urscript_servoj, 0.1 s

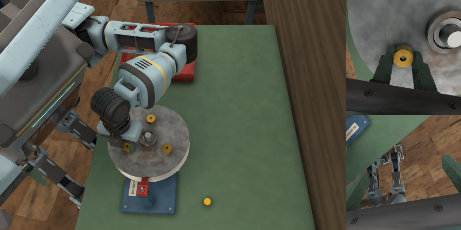R joints 20 136 45 115 -38 91 -131, 354 -247 355, 0 0 -100, 0 -100 0, 110. L joints 123 19 -80 118 -82 98 -157, 373 29 150, 0 0 -100, 97 22 0, 27. Torso joints 356. Base. Camera 712 -211 882, -31 45 -84, 87 49 -6
servoj([0.3535, 2.3757, 0.7865, 2.0104, -0.6564, 1.5897, -2.2829]) # right
rq_move(0) # right
servoj([2.1554, 0.3315, -1.3916, 2.0617, -1.4361, 1.7189, -2.7416]) # left
rq_move(192) # left
set_torso([0.356])
set_base([0.000, 0.000, 0.0000])

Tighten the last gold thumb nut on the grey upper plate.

servoj([2.1555, 0.3297, -1.3919, 2.0596, -1.4365, 1.7184, -2.7418]) # left
rq_move(157) # left
set_base([0.000, 0.000, -0.0001])
